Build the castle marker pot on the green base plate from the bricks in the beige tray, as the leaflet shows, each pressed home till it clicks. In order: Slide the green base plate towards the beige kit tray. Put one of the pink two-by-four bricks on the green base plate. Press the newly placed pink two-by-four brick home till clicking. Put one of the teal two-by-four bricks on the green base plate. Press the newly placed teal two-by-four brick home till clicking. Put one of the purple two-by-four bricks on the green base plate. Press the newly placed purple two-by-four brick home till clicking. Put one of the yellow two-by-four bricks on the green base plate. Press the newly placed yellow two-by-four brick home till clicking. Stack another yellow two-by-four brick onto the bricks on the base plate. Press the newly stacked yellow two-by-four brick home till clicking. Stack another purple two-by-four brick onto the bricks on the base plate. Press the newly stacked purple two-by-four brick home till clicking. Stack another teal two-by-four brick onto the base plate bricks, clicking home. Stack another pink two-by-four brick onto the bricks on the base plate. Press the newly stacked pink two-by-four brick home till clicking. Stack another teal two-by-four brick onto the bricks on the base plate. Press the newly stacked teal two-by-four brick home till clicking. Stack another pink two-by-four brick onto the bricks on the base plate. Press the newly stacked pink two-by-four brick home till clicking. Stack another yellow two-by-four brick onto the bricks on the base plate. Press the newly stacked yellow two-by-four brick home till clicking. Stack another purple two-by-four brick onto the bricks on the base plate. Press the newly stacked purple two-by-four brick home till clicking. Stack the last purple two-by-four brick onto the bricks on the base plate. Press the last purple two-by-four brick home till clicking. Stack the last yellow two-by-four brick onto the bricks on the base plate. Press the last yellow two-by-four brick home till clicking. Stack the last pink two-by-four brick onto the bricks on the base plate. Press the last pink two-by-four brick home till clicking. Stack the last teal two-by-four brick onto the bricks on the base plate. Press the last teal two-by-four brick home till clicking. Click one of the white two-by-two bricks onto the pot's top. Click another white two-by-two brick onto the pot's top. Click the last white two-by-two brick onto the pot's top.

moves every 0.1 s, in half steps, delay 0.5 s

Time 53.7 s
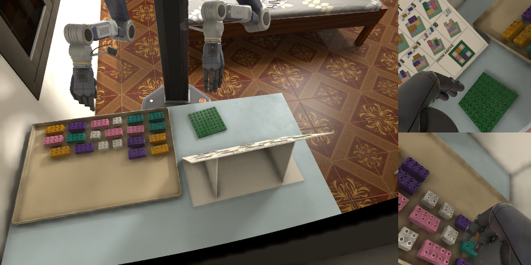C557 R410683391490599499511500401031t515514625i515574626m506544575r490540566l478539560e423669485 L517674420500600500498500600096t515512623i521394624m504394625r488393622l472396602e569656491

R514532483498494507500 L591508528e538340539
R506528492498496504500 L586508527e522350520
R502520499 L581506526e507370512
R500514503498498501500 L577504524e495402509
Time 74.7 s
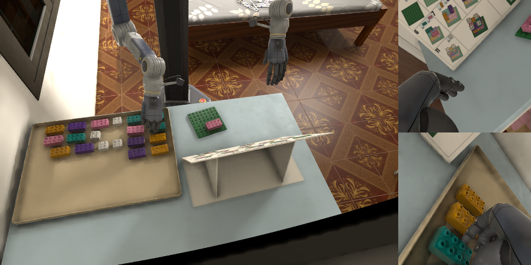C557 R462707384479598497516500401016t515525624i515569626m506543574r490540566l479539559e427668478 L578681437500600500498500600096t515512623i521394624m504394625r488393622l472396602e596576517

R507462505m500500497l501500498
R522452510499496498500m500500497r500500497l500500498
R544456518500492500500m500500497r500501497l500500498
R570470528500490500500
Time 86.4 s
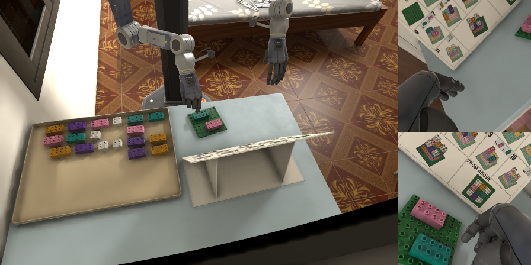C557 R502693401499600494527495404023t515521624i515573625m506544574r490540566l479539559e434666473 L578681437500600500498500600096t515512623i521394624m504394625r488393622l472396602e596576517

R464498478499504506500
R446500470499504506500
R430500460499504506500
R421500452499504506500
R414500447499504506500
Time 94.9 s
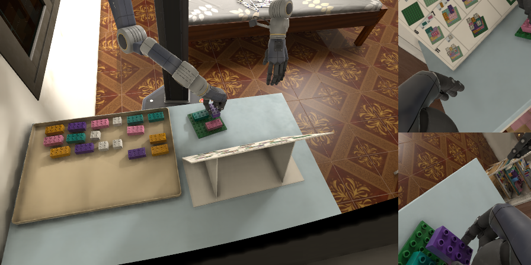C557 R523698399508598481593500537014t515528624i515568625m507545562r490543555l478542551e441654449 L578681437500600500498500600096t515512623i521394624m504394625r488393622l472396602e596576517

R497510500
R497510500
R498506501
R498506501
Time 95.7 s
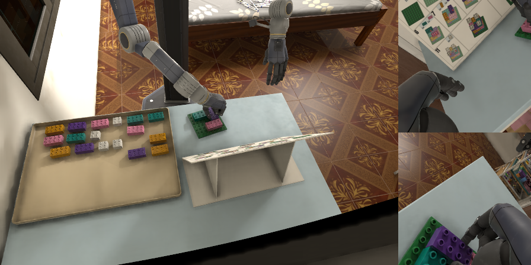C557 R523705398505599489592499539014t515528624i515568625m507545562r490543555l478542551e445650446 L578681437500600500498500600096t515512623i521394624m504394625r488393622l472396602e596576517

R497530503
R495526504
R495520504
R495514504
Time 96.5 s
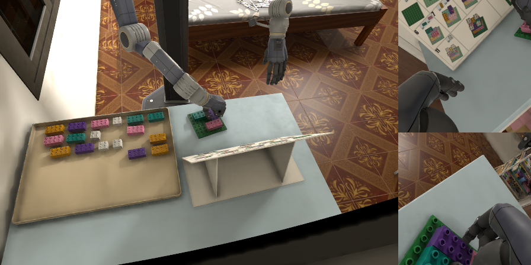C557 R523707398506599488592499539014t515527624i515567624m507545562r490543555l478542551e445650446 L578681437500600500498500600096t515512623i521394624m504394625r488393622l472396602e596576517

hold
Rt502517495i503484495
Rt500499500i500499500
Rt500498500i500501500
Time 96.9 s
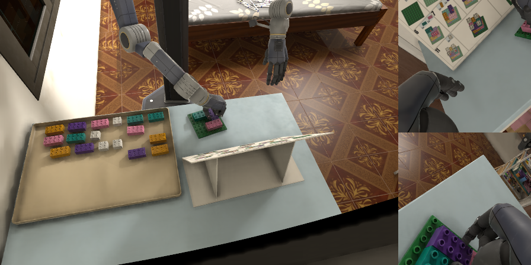C557 R523706398506599489592499539014t515527624i515567625m507545562r490543555l478542551e445650446 L578681437500600500498500600096t515512623i521394624m504394625r488393622l472396602e596576517

Rt500498500i500503500
Rt500497500i500503500
R497500503i500503500
Rt500497500
Ri500501500
R498484501t500498500i500499500m500499505r500498504l500498504
R498460501i500500501m500499506l500499503
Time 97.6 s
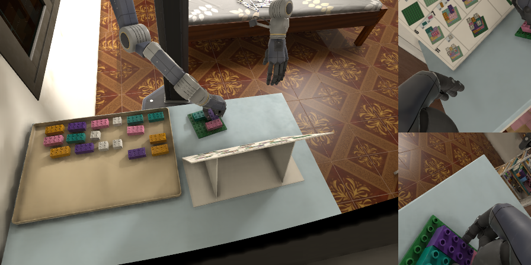C557 R523707398505599489592499539018t515525624i515570625m507545562r490543555l478542551e445650446 L578681437500600500498500600096t515512623i521394624m504394625r488393622l472396602e596576517

R500454503504508499500m500500506r500498507l501498506
R504472502512520495500m500500506
R508488501516530494500m500500505r500500502l500500503
R510494502519534495500m500500502r500500502l500500502
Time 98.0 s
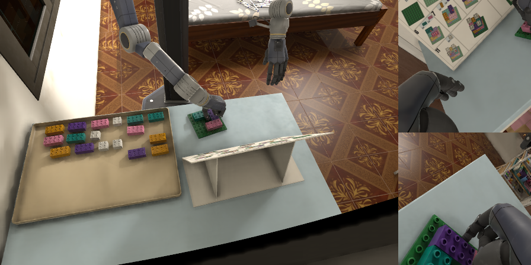C557 R523707398505599489592499539022t515522624i515572625m507545562r490543555l478542551e445650446 L578681437500600500498500600096t515512623i521394624m504394625r488393622l472396602e596576517

R510496502519534495500m500500502r500500502l500500502
R507498502518532493500
R506500501518532493500r500500502
R506502501517534496500m500500501
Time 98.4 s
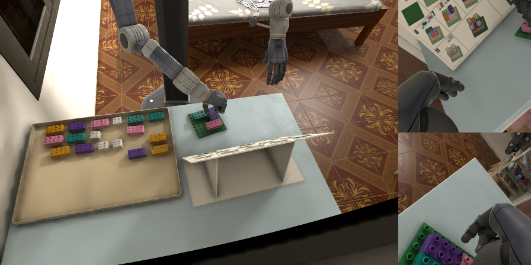C557 R523700399506600492595497532023t515521624i515573626m507544569r490541562l479539556e444651446 L578681437500600500498500600096t515512623i521394624m504394625r488393622l472396602e596576517

R505504503517534496500r500499501
R505504503518532493500
R503508503513526494500
R500510500
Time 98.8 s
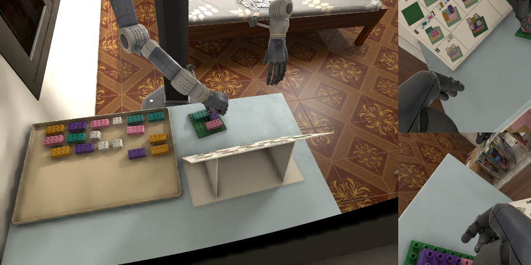C557 R526699399510599505599489507023t515521624i515573626m507544573r490541564l479539559e444653449 L578681437500600500498500600096t515512623i521394624m504394625r488393622l472396602e596576517

R498518501
R498522501
R497528503
R497540505
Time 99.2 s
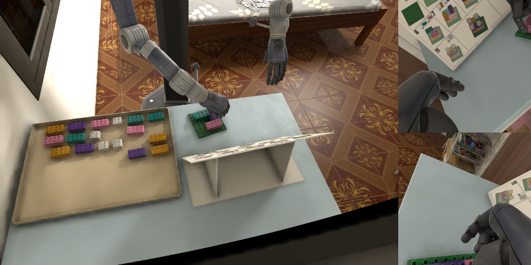C557 R528700399517597515597486480023t515521624i515573626m507544574r490540566l479539559e443655452 L578681437500600500498500600096t515512623i521394624m504394625r488393622l472396602e596576517

R496544508
R496544508t496501501
R498536510t495501502
R498524510t493501502
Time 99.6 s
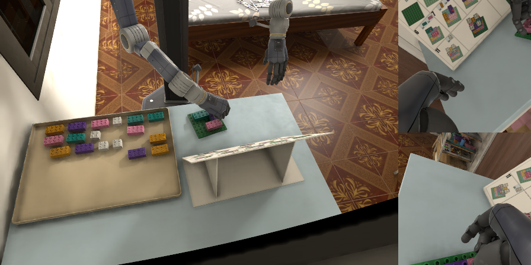C557 R528702399519597516595485474023t516520624i515573626m507544574r490540566l479539559e443656453 L578681437500600500498500600096t515512623i521394624m504394625r488393622l472396602e596576517

R498512510
R498504507t493500501
R497492505
R497478505t495500500
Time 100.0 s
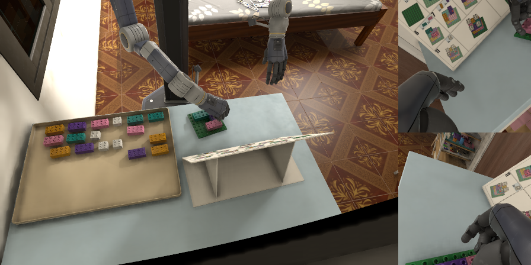C557 R528703398519597516595486473023t519520623i515573626m507544574r490540566l479539559e443655452 L578680437500600500498500600096t515512623i521394624m504394625r488393622l472396602e596576517

R484466500498508501500t499500500
R462464495495522507500t503500499
R447468492493532511500
R444476492493536514500
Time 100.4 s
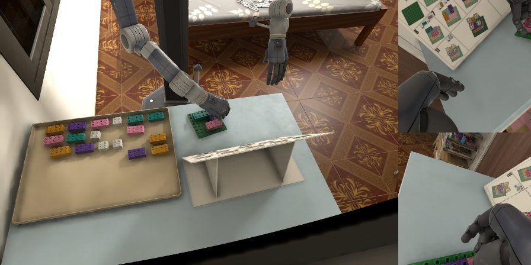C557 R528702399518597517596487474022t516521625i515573626m507544574r490540566l479539559e443656453 L578681437500600500498500600096t515512623i521394624m504394625r488393622l472396602e596576517

R457484492496528511500
R479492497498514504500t501500500
hold
hold
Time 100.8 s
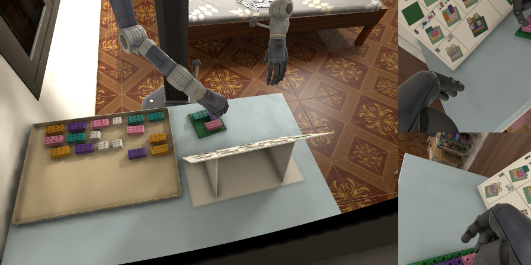C557 R526698399517597515594488470022t511521625i515573626m507544574r490540566l479539559e440658456 L578681437500600501498499600096t515512623i521394624m504394625r488393622l472396602e596576517

hold
hold
R488500492498512507500
R475500479495526512500
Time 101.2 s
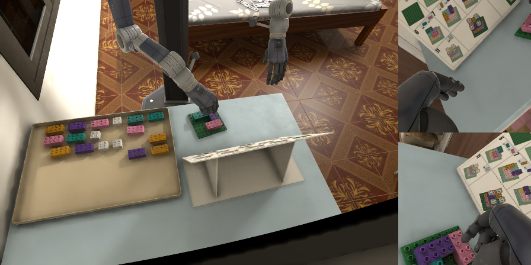C557 R516693397512599508586493449022t514521624i515573626m507544574r490540566l479539559e436662461 L578681437500600500498500600096t515512623i521394624m504394625r488393622l472396602e596576517

R460498468493532514500
R447498456492534512500
R434500443492534512500
R426502434493532514500
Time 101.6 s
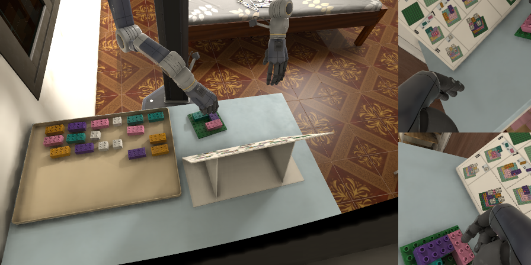C557 R515693396512599507585494448022t515521624i515573626m507544574r490540566l479539559e436662461 L578681437500600500498500600096t515512623i521394624m504394625r488393622l472396602e596576517

R424502431495532512500
R424504434495532512500
R424504434493532514500
R426506434492532515500
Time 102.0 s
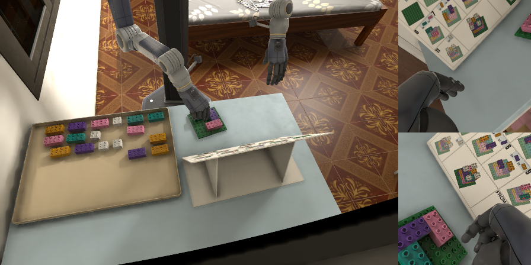C557 R506693388503600501571498429022t515521624i515573626m507544574r490540566l479539559e435662462 L578681437500600500498500600096t515512623i521394624m504394625r488393622l472396602e596576517

R434508443492532512500
R446512451492532512500
R462516467493526511500
R477516482495518507500
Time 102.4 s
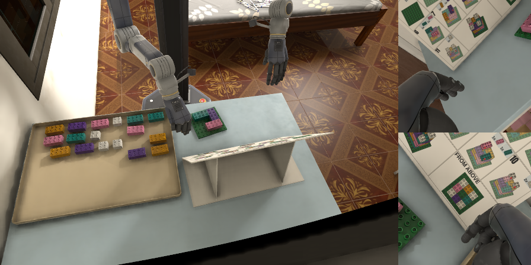C557 R488694373493600497551501414022t515521624i515573626m507544574r490540566l479539559e435661459 L578681437500600500498500600096t515512623i521394624m504394625r488393622l472396602e596576517

R489514493498510504500
R496510498
R498506501
R500504503
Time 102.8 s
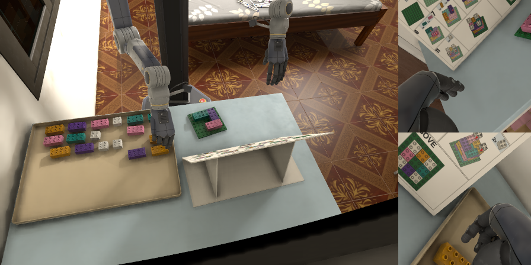C557 R475697360483598495529501404022t515521624i515573626m507544574r490540566l479539559e435659454 L578681437500600500498500600096t515512623i521394624m504394625r488393622l472396602e596576517

R500502503
hold
hold
R497512503
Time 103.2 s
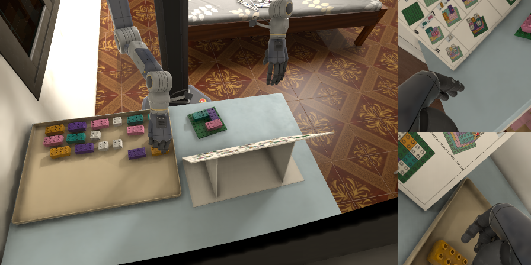C557 R473700359480598496523500403022t515521624i515573626m507544574r490540566l479539559e436658453 L578681437500600500498500600096t515512623i521394624m504394625r488393622l472396602e596576517

R498522504
R498524504
R498522501
R498516501
R498510501
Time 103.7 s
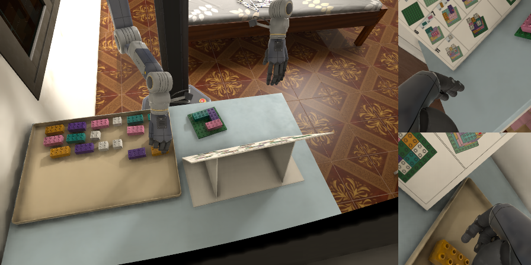C557 R473700359480598496523500403022t515521624i515573626m507544574r490540566l479539559e436658453 L578681437500600500498500600096t515512623i521394624m504394625r488393622l472396602e596576517

hold
hold
hold
Rt500505500i500493500
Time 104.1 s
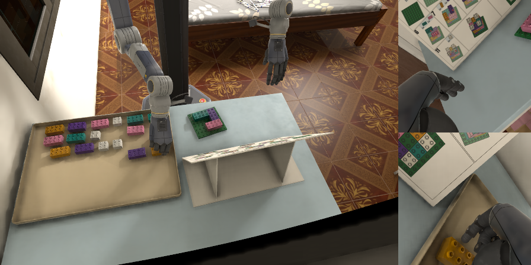C557 R473706359480598496523500403022t515521624i515573626m507544574r490540566l479539559e436658454 L578681437500600500498500600096t515512623i521394624m504394625r488393622l472396602e596576517

hold
Ri500493500
Rt500501500
Rt501513497i502485496m499500499r500500499l500500499
Rt502525492i504474490m500500497r500500497l500500497
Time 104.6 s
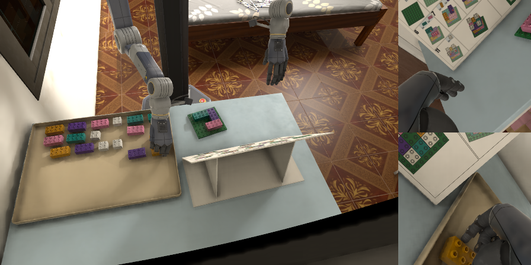C557 R473707359480598496523500403022t515521624i515573626m507544574r490540566l479539559e436658454 L578681437500600500498500600096t515512623i521394624m504394625r488393622l472396602e596576517

Rt503534487i506467485l501500497
Rm500500497r500500497
R498496501t503534487i506467486m500500497r500500497l501501498
R498492501t504534487m500500497l500501498
R498486501i505467485m500500497r500500497l500500498
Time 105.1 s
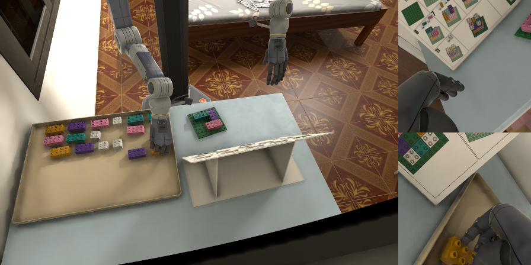C557 R473707359480598496523500403016t515524625i515567626m507544573r490540566l479539559e436658454 L578681437500600500498500600096t515512623i521394624m504394625r488393622l472396602e596576517

R498480501m500500497r500500497l500500498
R498478501498496501500
R500474503498492501500m500500497r500501498l500501498
R502474509500484500500
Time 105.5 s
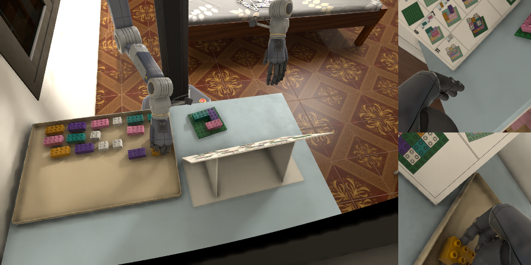C557 R473707359480598496523500403014t515526624i516566626m506544570r490540562l479540556e436658454 L578681437500600500498500600096t515512623i521394624m504394625r488393622l472396602e596576517

R510474515500472500500
R519478523500464500500m500501498r499501499l500501499
R527482527502462499500
R530486530502462499500
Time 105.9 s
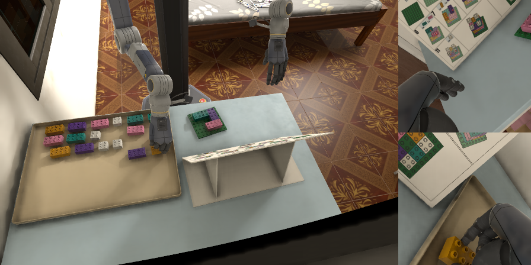C557 R473703359480598495524500403014t515526624i515566626m507544566r490540559l479540553e436658454 L578681437500600500498500600096t515512623i521394624m504394625r488393622l472396602e596576517

R530490532499462498500r500501499
R531492534499462498500
R533494533500462500500
R531494531500462500500
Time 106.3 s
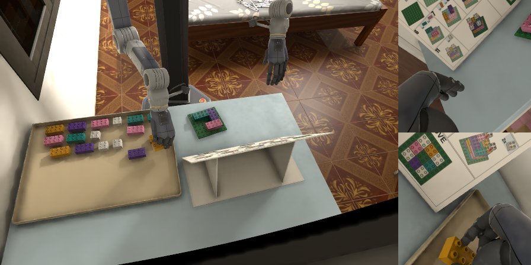C557 R476698362481598491542500409014t515526624i515566626m507544564r490541557l478541552e434660455 L578681437500600500498500600096t515512623i521394624m504394625r488393622l472396602e596576517

R533496533502462499500
R533496533502462499500
R533496533500462500500
R531496534500462500500
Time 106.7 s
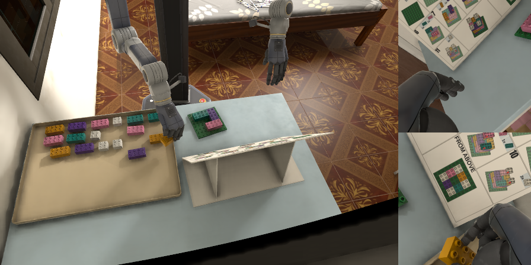C557 R483696368485598486567499425015t515526624i515566626m507545563r490542556l478542551e432661458 L578681437500600500498500600096t515512623i521394624m504394625r488393622l472396602e596576517

R531496534502462499500
R531498531502462499500
R530500530500462500500
R526500528500462500500
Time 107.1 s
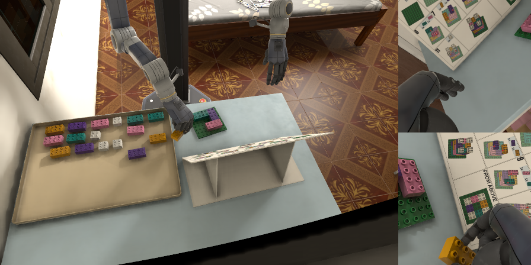C557 R491695374489598482585500448015t515526624i515566626m507545563r490542556l478542551e431661458 L578681437500600500498500600096t515512623i521394624m504394625r488393622l472396602e596576517

R525498526502462499500
R521500525502462499500
R518500519500464500500
R514502517500464500500
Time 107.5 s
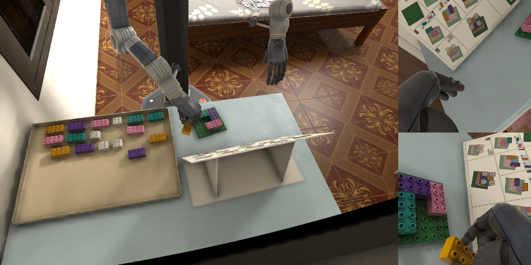C557 R499695381495598480597500475015t515526624i515566626m507545563r490542556l478542551e431660456 L578681437500600500498500600096t515512623i521394624m504394625r488393622l472396602e596576517

R513502515502462499500
R509504511502466499500
R505504509499474498500
R502506506500484500500
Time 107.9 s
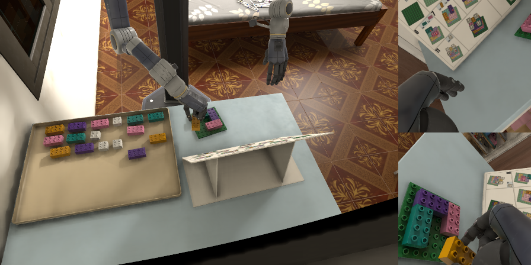C557 R505695386501598479600500504015t515526624i515566626m507545563r490542556l478542551e432658453 L578681437500600500498500600096t515512623i521394624m504394625r488393622l472396602e596576517

R500508503
R498506501500498500500
R497506503
hold
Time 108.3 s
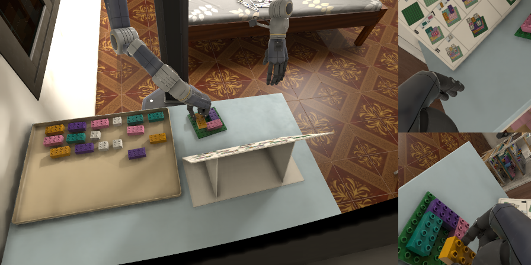C557 R508696389506598480595500530015t515526624i515566626m507545563r490542556l478542551e435655448 L578681437500600500498500600096t515512623i521394624m504394625r488393622l472396602e596576517

R498502501
hold
hold
hold
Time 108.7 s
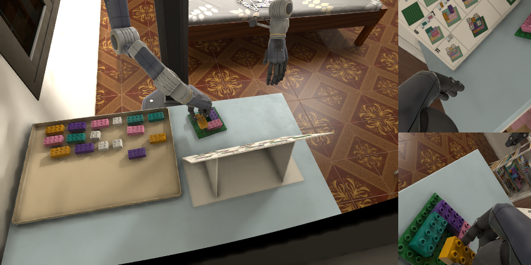C557 R509698390508598481593500538015t515526624i515566626m507545563r490542556l478542551e435654446 L578681437500600500498500600096t515512623i521394624m504394625r488393622l472396602e596576517

R498504501
R498512501499502498500
R500516503
R500518503
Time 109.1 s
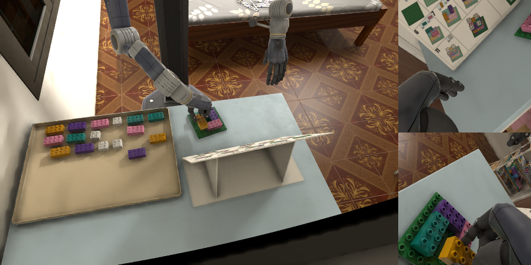C557 R509698390508598481593500538015t515526624i515566626m507545563r490542556l478542551e435654446 L578681437500600500498500600096t515512623i521394624m504394625r488393622l472396602e596576517

R499516506
R498514507
R499510506
R500508503
R498508501
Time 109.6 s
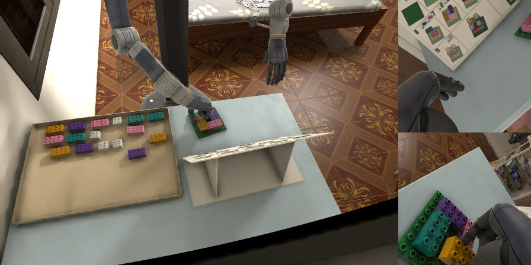C557 R509701390508598480593500537015t515526624i515566626m507545563r490542556l478542551e435654447 L578681437500600500498500600096t515512623i521394624m504394625r488393622l472396602e596576517

R498508501
R498510501
R497514503
R497522503
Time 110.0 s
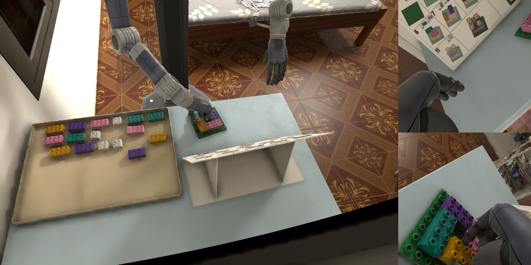C557 R509704390508598480593500537015t515526624i515566626m507545563r490542556l478542551e435655448 L578681437500600500498500600096t515512623i521394624m504394625r488393622l472396602e596576517

R497530503
R497530503
R497526503
R496518501
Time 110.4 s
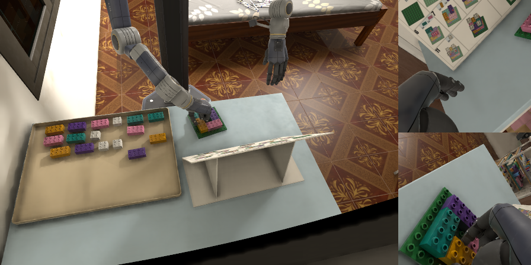C557 R509706390508598480593499537015t515526624i515566626m507545563r490542556l478542551e436655448 L578681437500600500498500600096t515512623i521394624m504394625r488393622l472396602e596576517

R496512501
R496506501
R497504503
R497504503
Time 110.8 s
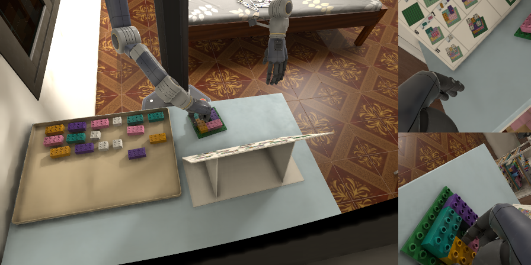C557 R509707390509597480593499536015t515525624i515565625m507545563r490542556l478542551e436654448 L578681437500600500498500600096t515512623i521394624m504394625r488393622l472396602e596576517

hold
hold
Rt502518495i503482494
Rt501500500i500499500
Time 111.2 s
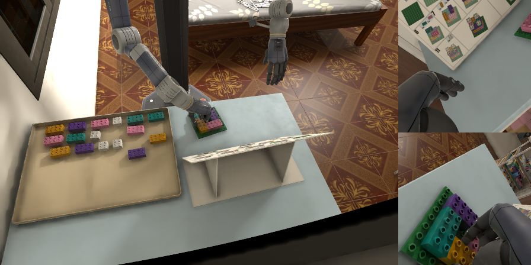C557 R509707390508598480593499537015t515525624i515565625m507545563r490542556l478542551e436655448 L578681437500600500498500600096t515512623i521394624m504394625r488393622l472396602e596576517

Rt500498500i500501500
Rt500497500i500503500
Rt500497500i500503500
Rt500495500i500505500m500499503r500499502l500499501
Rt500498500i500506500m500499507r500497503l500500503
Ri500506500m500498507r500499506l500499503
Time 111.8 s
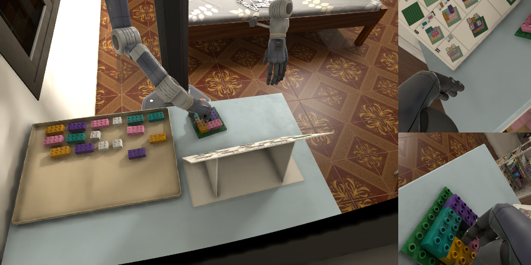C557 R509707390508598480593499537016t515525624i515566625m507545563r490542556l478542551e436655448 L578681437500600500498500600096t515512623i521394624m504394625r488393622l472396602e596576517

Rt500501500m500499507r500499504l501497504
Ri501500500m500500505r500500503l501498505
R498484501i500499500r500500502l500500503
R498458501i500498500m499501502r500500502l500501503
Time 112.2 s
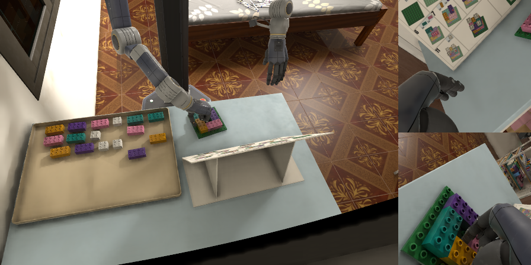C557 R509707390508598480593499537021t515521624i515569625m507545563r490542557l478542551e436655448 L578681437500600500498500600096t515512623i521394624m504394625r488393622l472396602e596576517

R502454499504506499500r500500502l500500502
R506472495512516498500r500500502
R509488492517524496500m500500501r500500502
R509494492519526495500
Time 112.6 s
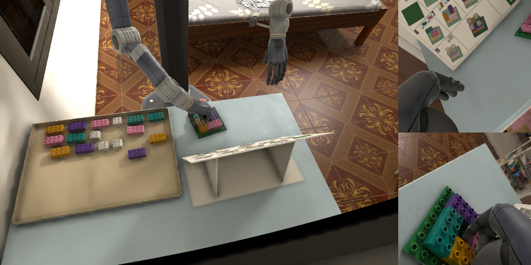C557 R509707391508598481593500537024t515520624i515575625m507543572r490540562l479539556e436655448 L578681437500600500498500600096t515512623i521394624m504394625r488393622l472396602e596576517

R509494492519526495500
R509496492519526495500
R509498492519526495500
R508500494519528495500
